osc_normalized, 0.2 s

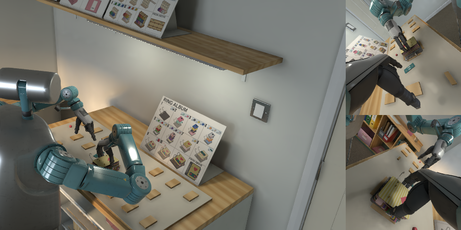R 440 -11 61, 3 1 -100, 0 100 1, 73, tips 15 2 124, 21 89 125, 4 90 125. L 458 189 92, 0 0 -100, -29 96 0, 71, tips 15 12 123, 16 -105 124, 6 -44 75. Base. Camera -363 -1175 1005, 65 62 -44, 71 -70 8

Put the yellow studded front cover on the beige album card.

[0.000, 0.000, 0.000, 0.000, 0.000, 0.000, -0.22, 0.000, 0.000, 0.000, 0.000, 0.000, 0.000, 0.000, 0.000, 0.000, 0.000, 0.000, 0.000, 0.000, 0.000, 0.000, -0.44, 0.000, -0.016, 0.001, -0.003, 0.018, 0.002, 0.000, 0.000, 0.000, 0.000, 0.000, 0.000]
